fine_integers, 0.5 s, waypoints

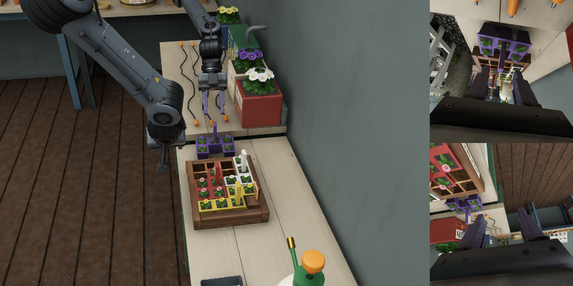R 145 -374 984, -17 62 -77, -97 -26 0, 60. L 246 -120 943, 12 -66 -74, 98 19 0, 44. Camera 383 -1245 1669, -9 79 -61, 99 12 0
14536,-37431,98400,-20771,15912,7526,5997,24597,-12048,94275,15992,19339,-6140,4357

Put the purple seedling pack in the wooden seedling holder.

14540,-37462,98403,-20771,15912,7524,5997,25161,-15253,90635,15992,19337,-6127,2357
